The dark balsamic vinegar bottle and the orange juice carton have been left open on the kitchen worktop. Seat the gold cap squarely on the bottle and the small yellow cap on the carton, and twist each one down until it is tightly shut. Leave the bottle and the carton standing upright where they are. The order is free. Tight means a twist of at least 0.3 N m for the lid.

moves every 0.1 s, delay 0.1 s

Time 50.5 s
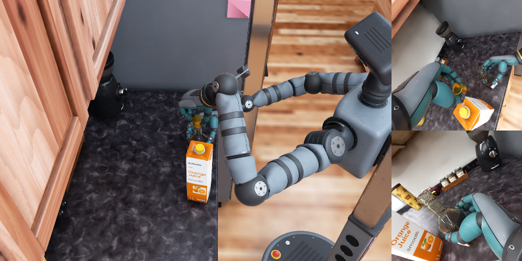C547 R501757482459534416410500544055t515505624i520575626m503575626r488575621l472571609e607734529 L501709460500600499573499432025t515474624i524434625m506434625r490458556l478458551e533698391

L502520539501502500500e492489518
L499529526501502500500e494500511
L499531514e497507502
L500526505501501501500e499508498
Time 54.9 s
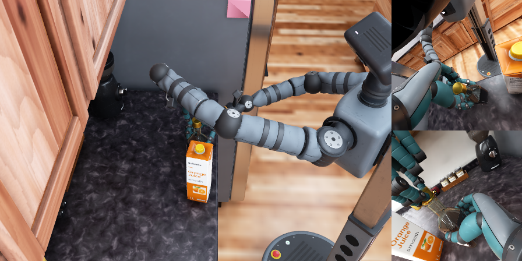C547 R500757482459534416410500544055t515505624i520575626m504576626r488576622l472571609e607734529 L500731479500600500401500483025t515474624i524434625m506434625r490457556l478458551e523691436

Li500499500m500499500
Lt500502500i500499500m500499500
Lt500502500i500498500m500498500
Lt500505500i500495500m500494500r500500501l500500501
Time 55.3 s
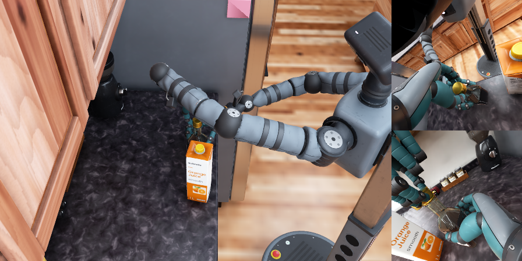C547 R500757482459534416410500544055t515505624i520575626m504576626r488576622l472571609e607734529 L501731479500600500401500483028t516476624i524432625m506432625r490457556l478458551e523691436

Rr500495499 Lt500507500i500491500m500490500r500501502l501502503
Lr500502506l501503504
Li500496500m500496500r500501504l500501504
Ll500501502
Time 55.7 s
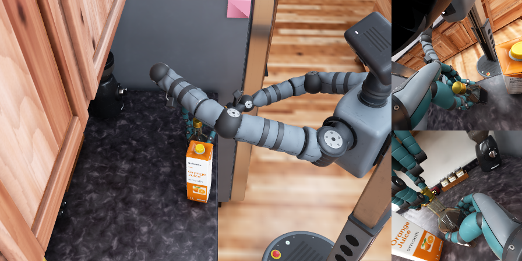C547 R500757482459534416410500544055t515505624i520575626m504576626r487576622l472571609e607734529 L500731479500600500401500483043t515482624i524424625m506423625r490458559l479460554e523691436

Lm500501500r500500502l500500502
Lm500501500
Lr500500502l501500502
L502500500500499500500r500500502
L502500500500489500500r500500502l500500502
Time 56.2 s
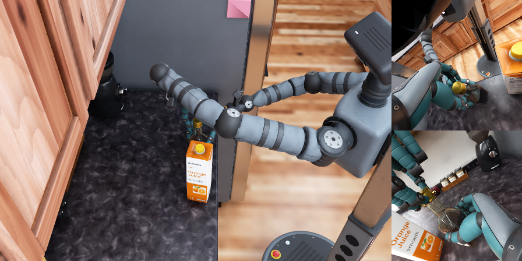C547 R500757482459534416410500544055t515505624i520575626m504576626r487575622l472571609e607734529 L500731479500600500401500483045t515483624i524423625m506423625r490459563l478461557e523691436

L503499499500477501500l500500502e499498477
L503499498500466501500r500501501
L502499499501457500500r500501501
L502499500501453500500e506504453
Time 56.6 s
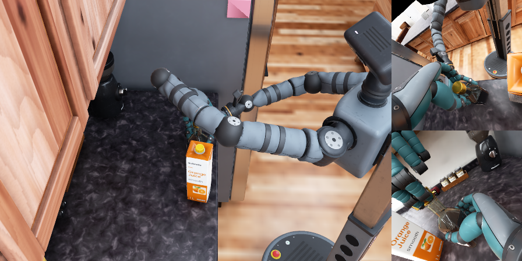C547 R500757482459534415410500544055t515505624i520575626m504576626r487575622l472571609e607734529 L500732479499600499409499460045t515483624i524423625m506423625r490459565l478461559e523690425

L502499500500453500500r500500501
L502499500500453500500
L502499500501453500500
L503499500501454500500
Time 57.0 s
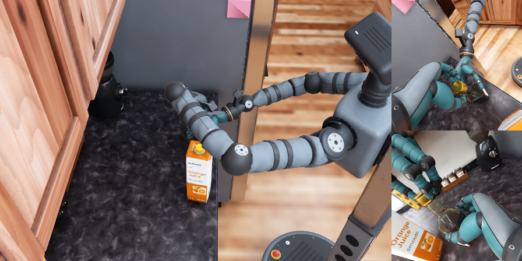C547 R500757482459534416410500544055t515505624i520575626m504576626r487576622l472571609e607734529 L500732479500600499466499406045t515483624i524423625m506423625r490460566l478461560e526693405

L503500500500455500500
L502500500500456500500e506501489
L502499500500457500500
L502499500500457500500
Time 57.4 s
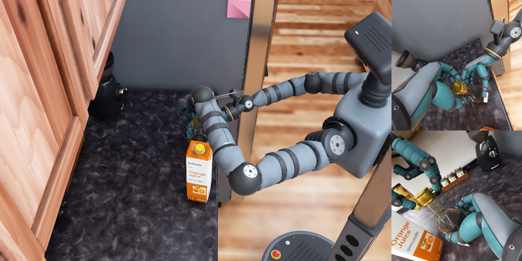C547 R500757482459534416410500544055t514505624i520575626m504576626r487576622l472571609e607734529 L501732479500600499534500406045t515483624i524423625m506423625r490460566l478461560e530697395

L501499500500456500500
L501499500500454500500
L502500500500453500500
L502499500500453500500
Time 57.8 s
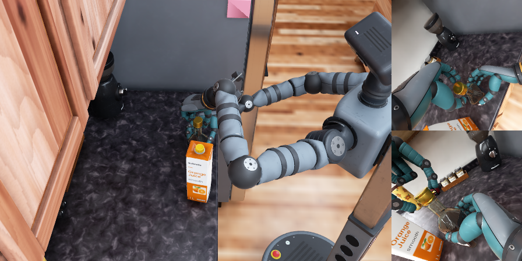C547 R501757482459534416410500544055t514505624i520575626m504576626r487576622l472571609e607734529 L501732479500600499585500448045t515483624i524424625m506423625r490460566l478461560e529692399

L501499500500453500500
L501499500500457500500
L502500501500465500500e499483534
L502500500500477501500
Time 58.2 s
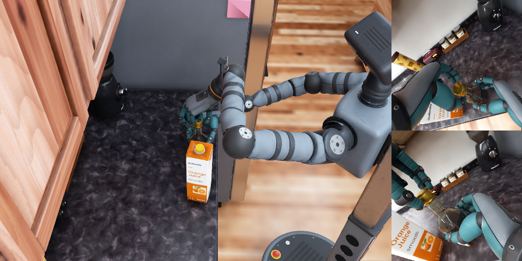C547 R500757482459534415410500544055t515505624i520575626m504576626r487576622l472571609e607734529 L500732479500600500599500515045t515483624i524423625m506423625r490460566l478461560e526683415

L502499499500490501500
hold
L502499500
hold
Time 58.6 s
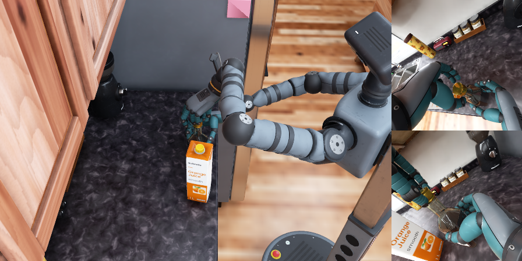C547 R500757482459534416410500544055t515505624i520575626m504576626r487576622l472571609e607734529 L501732479500600500593501535045t515483624i524423625m506423625r490460566l478461560e527680420

Lt500495500i500505500m500505500
L501500501
Lt500495500i500505500m500505500
Lt500496500i500505500m500505500
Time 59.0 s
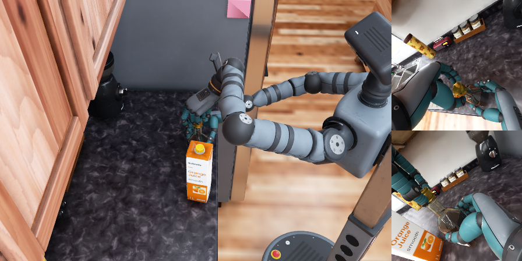C547 R500757482459534416410500544055t514505624i520575626m504576626r487576622l472571609e607734529 L500732479500600500594500535038t515480624i524427625m506427625r490460566l478461560e527680421

Lt499496500i500505500m500505500
Lt499496500i500505500m500505500
Lt500501500i500505500m500505500
Li500505500m500505500
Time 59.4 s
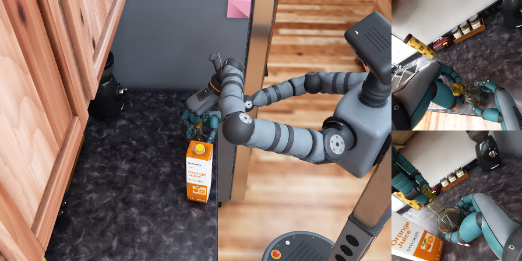C547 R500757482459534416410500544055t515505624i520575626m504576626r487576622l472571609e607734529 L500732479500600500594500535029t515477625i524433625m506433625r490460566l478461560e527680421

Li500505500m500500499
Lt500492499i499502500m500503499
L502499500500507500500t501478494i498507497m500508496r500500498l501500498
L502499500500519500500t502472492i498511496m499512496r500500497
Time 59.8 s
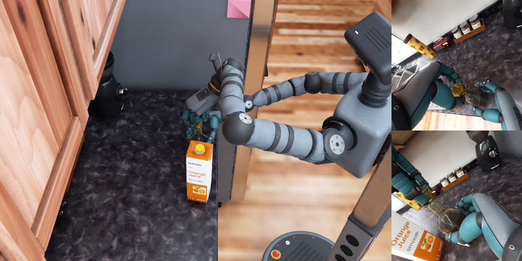C547 R500757482459534416410500544055t514505624i520575626m504575626r487576622l472571609e607734529 L500732479500600500594500535029t515479625i524436626m506434625r490460566l478461560e527680421

L502499500500533500500m499512495l501500497e502510471
L502499500500544500500i498513496m499513495r500500497
L502499500501549500500t501473491i498514495m500514494r500500497l501500498
L502499501500549500500t501470489i498516495m500515494l500500498
